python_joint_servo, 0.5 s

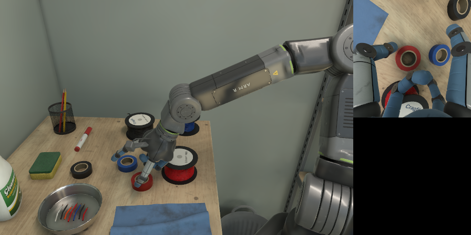R joints -111 -30 -78 126 140 -38 -76, 435 189 50, 35 29 -89, 64 -77 0, 78, tips 0 -47 147, 86 0 147, 0 47 147, 21 0 95. Camera -56 508 561, 64 -58 -50, -67 -74 1
arm.servo_j([-1.936, -0.523, -1.366, 2.194, 2.448, -0.671, -1.324])
arm.gripper.move(0.078)
arm.move_thumb(0.000, -0.047, 0.147)
arm.move_index(0.086, 0.000, 0.147)
arm.move_middle(0.000, 0.047, 0.147)
arm.move_ring(0.021, 0.000, 0.095)

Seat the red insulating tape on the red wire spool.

arm.servo_j([-2.020, -0.499, -1.490, 2.235, 2.408, -0.573, -1.295])
